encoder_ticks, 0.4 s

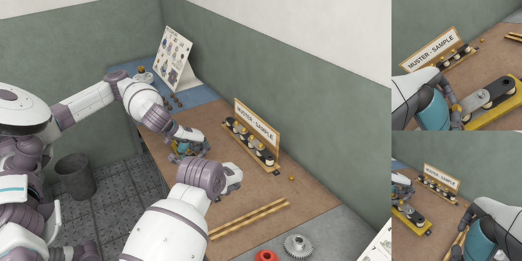R joints 144 82 -90 119 -82 65 -151, 645 -333 1020, -6 25 -97, 96 27 1, 18, tips 24 31 133, 25 85 135, 9 54 93. L joints 127 31 -84 120 57 -94 86, 687 -30 910, -1 0 -100, -100 -1 1, 6, tips 25 -38 133, 27 -73 136, 9 -55 80. Torso joints 275. Base. Camera 391 -887 1693, 28 77 -58, 91 -41 -10
3692,2976,1022,3405,1111,2782,329,18,24,31,133,25,85,135,9,54,93,3489,2403,1097,3408,2697,981,3024,6,25,-38,133,27,-73,136,9,-55,80,275,0,0,2048

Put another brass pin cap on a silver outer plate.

3660,2881,992,3322,1059,2741,308,9,25,39,131,26,77,133,9,54,90,3493,2425,1106,3421,2707,984,3013,8,24,-36,133,27,-75,136,9,-55,80,276,0,0,2048
